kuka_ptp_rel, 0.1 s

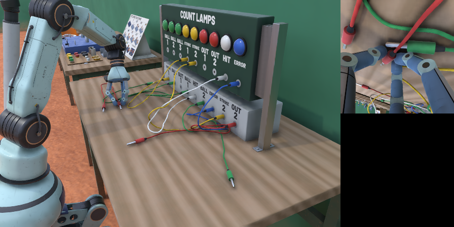R joints -39 8 104 -25 79 53, 350 158 14, -9 -43 -90, 99 -9 -6, 10, tips 0 -26 147, 2 2 146, -9 4 149. Torso joints 18. Base. Camera 113 -923 473, 35 83 -43, 91 -41 -3

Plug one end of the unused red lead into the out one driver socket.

GRIP(20.7)
SET_thumb({thumb_x 0.0, thumb_y 15.2, thumb_z -9.9})
SET_index({index_x -15.0, index_y -8.9, index_z -19.9})
SET_middle({middle_x 15.0, middle_y -8.0, middle_z -19.8})
